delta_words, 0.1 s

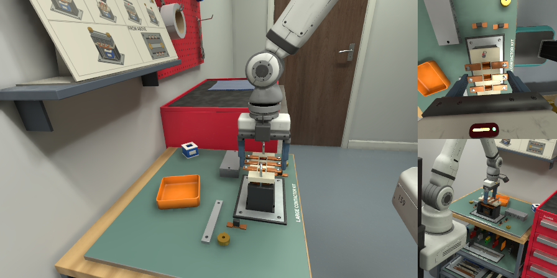R 112 283 478, 0 100 0, 96 0 -27, 87. Base. Camera 1199, -3 40 92, 100 7 0

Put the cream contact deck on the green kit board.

R up 47 tipaway 0 close 9
